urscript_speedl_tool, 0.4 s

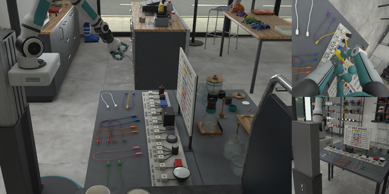R -146 670 1968, 44 83 33, 88 -34 -34, 38, tips 0 28 99, 12 -3 142, 16 21 108, -16 21 108, -12 -2 142. Base. Camera 1022, 1 44 90, 100 -2 0

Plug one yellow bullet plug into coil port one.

speedl(in_tool([0.009, 0.007, 0.075, 0.00, 0.05, -0.06]), a=5)
rq_move(193)
set_thumb([0.000, 0.000, 0.000])
set_index([0.000, 0.000, 0.000])
set_middle([0.000, 0.000, 0.000])
set_ring([0.000, 0.000, 0.000])
set_little([0.000, 0.000, 0.000])
set_base([0.000, 0.000, 0.000])
